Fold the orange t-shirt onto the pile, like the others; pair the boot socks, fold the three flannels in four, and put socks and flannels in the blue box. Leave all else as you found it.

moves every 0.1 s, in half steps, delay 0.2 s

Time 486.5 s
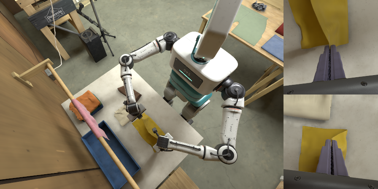C565 R488769329511599510575485564002e470687396 L529769281511599510575485565002e595692261

R480524490504500495500 L480526487504500495500
R480524490505500496500 L480526487505500496500
R482524489505500496500 L480524487505500496500
R482526489502500496500 L480524487502500496500
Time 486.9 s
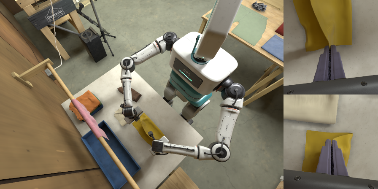C565 R484774328515598513574480564002e473691392 L525774279515598513574480564002e589695264

R483524490502498496500 L482526486502500496500
R483522490 L483524488
R486520491502500499500 L487520490502500499500
R491514494 L492514493
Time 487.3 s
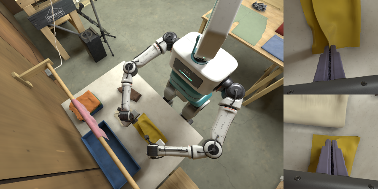C565 R480780325518597516573476564002e477695387 L521780276519597516573475563002e582698267

R495508496502500499518 L495508496502500499518
L496504498
hold
L500500500
